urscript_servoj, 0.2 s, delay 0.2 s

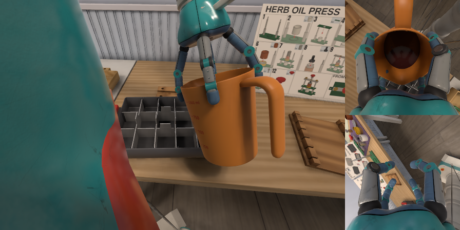R joints 69 111 -91 141 54 -37 -79, 368 -400 267, 56 10 -82, -70 60 -40, 47, tips 0 -30 124, 30 0 124, 0 30 123, -30 0 123. L joints 22 69 -34 135 -94 67 -77, 291 206 208, -1 -55 -84, -71 -59 40, 112, tips 0 66 124, 65 0 124, 0 -60 124, -60 0 126. Torso joints 558. Base. Head 58 46. Camera 119 68 353, 37 59 -72, 85 -53 0
servoj([1.1987, 1.9443, -1.5864, 2.4605, 0.9374, -0.6436, -1.3765]) # right
rq_move(159) # right
set_thumb([0.000, -0.030, 0.124]) # right
set_index([0.030, 0.000, 0.124]) # right
set_middle([0.000, 0.030, 0.123]) # right
set_ring([-0.030, 0.000, 0.123]) # right
servoj([0.3831, 1.1974, -0.5895, 2.3637, -1.6379, 1.1706, -1.3495]) # left
rq_move(28) # left
set_thumb([0.000, 0.066, 0.124]) # left
set_index([0.065, 0.000, 0.124]) # left
set_middle([0.000, -0.060, 0.124]) # left
set_ring([-0.060, 0.000, 0.126]) # left
set_torso([0.558])
set_base([0.000, 0.000, 0.0000])
set_head([1.0109, 0.8050])

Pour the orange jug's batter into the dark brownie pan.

servoj([1.1991, 1.9465, -1.5862, 2.4615, 0.9388, -0.6429, -1.3779]) # right
rq_move(158) # right
set_middle([0.000, 0.030, 0.122]) # right
set_ring([-0.031, 0.000, 0.123]) # right
servoj([0.3590, 1.1715, -0.5725, 2.3645, -1.6267, 1.1493, -1.3748]) # left
rq_move(59) # left
set_thumb([0.001, 0.030, 0.126]) # left
set_index([0.009, -0.006, 0.120]) # left
set_middle([0.004, -0.002, 0.111]) # left
set_ring([-0.013, -0.007, 0.122]) # left
set_base([0.000, 0.000, -0.0001])
set_head([1.0094, 0.8047])
